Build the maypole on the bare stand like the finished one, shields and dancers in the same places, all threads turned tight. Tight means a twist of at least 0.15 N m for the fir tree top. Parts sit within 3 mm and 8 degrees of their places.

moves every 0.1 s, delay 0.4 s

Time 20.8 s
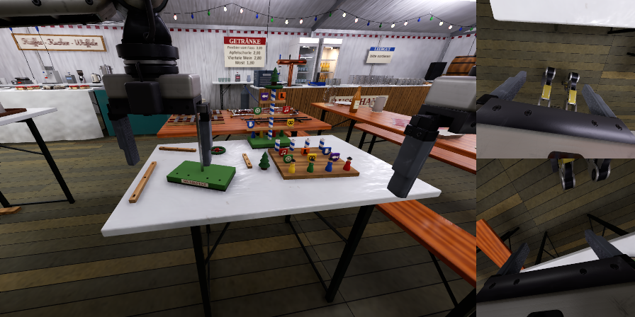C527 R565535294500600500400500502110e616498247 L473535314500600500600500498110e412493279 E502526

hold
R500498500 L500498500
R500491500e500491500 L500491500e500491500
R500483500e500482500 L500483500e500482500
R500477500e500478500 L500477500e500478500
R500474500e499478500 L500474500e501478500
R500477500e499479500 L500477500e501479500
R500481500e500480500 L500481500e500480500
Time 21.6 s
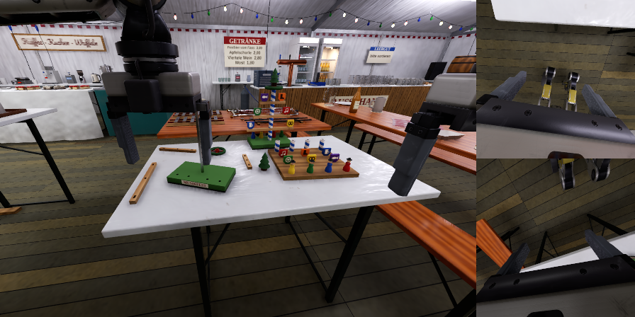C527 R565535294499600500400499502110e616498247 L473535314500600500600500498110e412493279 E502526

R500481500e500480500 L500480500e500480500
R500480500e500480500 L500480500e500480500
R500484500e501482500 L500485500e499481501
R500493500e502488500 L500493500e498488501
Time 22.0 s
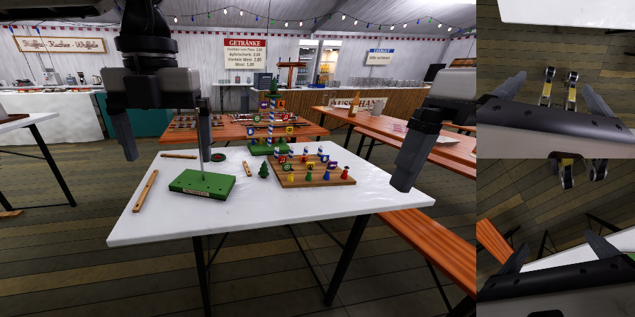C527 R565534294500600500400500502110e616498247 L473534314500600500600500498110e412492278 E502526

hold
R500500500
hold
hold
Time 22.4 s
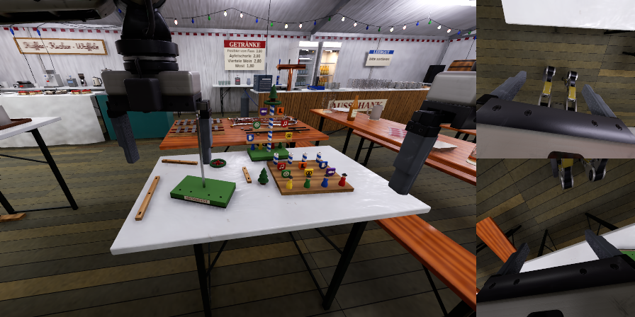C526 R565536294500600500400500502110e616499247 L473535314500600500600500498110e412493279 E502526

hold
B500500506
B500500519
L499500500 B500500535
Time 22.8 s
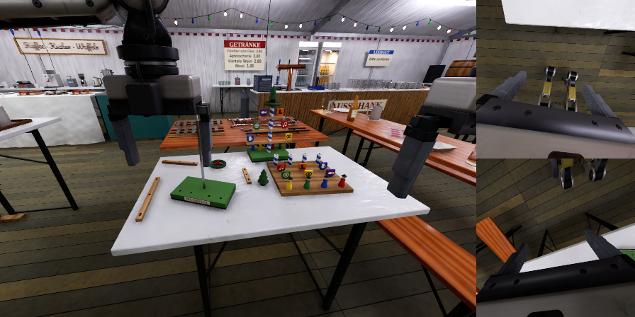C527 R565536294500600500400500502110e616499247 L473535314500600500600500498110e411493279 E502526

R499500501 B500500548
B500500558
L499500500 B500500565
R499500500 B500500569
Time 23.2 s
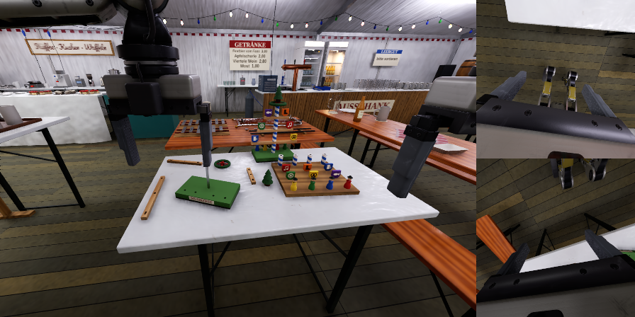C527 R565536294499600500400499502110e616498247 L473535314500600500600500498110e411493279 E501526

B500500568
B500500562
B500500553
B500500542
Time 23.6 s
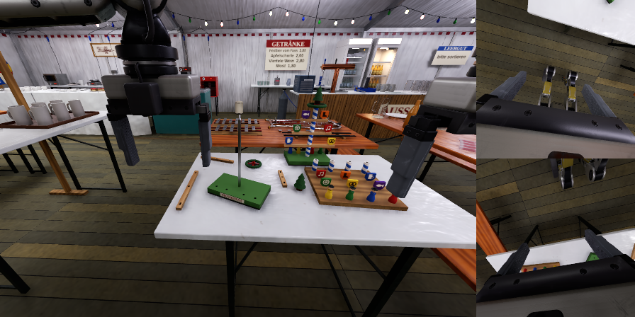C527 R565536295500600500400500502110e616498247 L473535314500600500600500498110e411493279 E502526

B500500529
R501500499 L501499500 B500500513
L502499500 B506500503
B517500500
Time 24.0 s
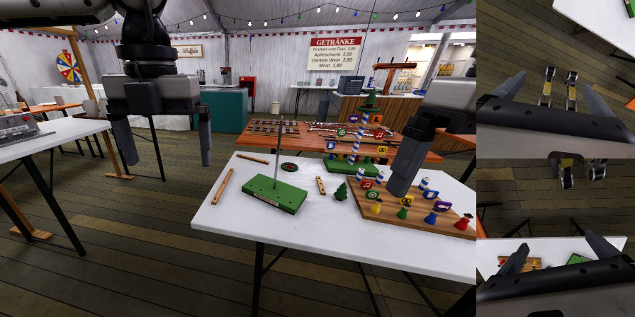C527 R565536295500600500400500502110e616498247 L473535314500600500600500498110e411493279 E502526

B531500502
B543500504
B552500506
R501500501 L500501501 B557500506
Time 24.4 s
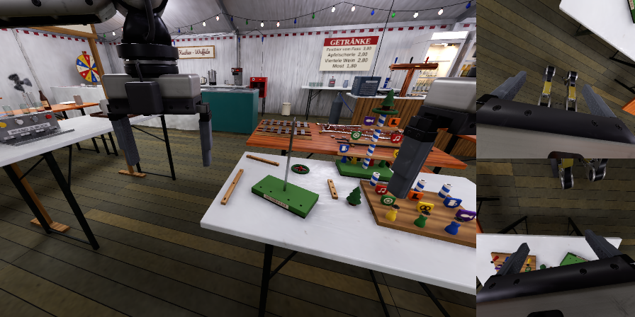C526 R565536294500600500400500502110e616499247 L473535314500600500600500498110e411493279 E502526

B559501506
B558501506
B553500505
B544500504
